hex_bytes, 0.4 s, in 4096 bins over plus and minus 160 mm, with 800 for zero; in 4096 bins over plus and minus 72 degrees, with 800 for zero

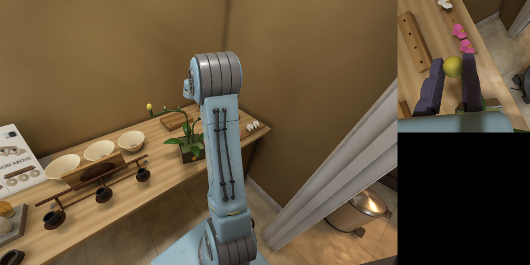R 119 410 641, 73 64 23, 29 1 -96, 22. Camera 695, 0 66 75, 100 0 0

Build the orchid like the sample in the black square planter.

7F78008037FA7FA7FE8DE
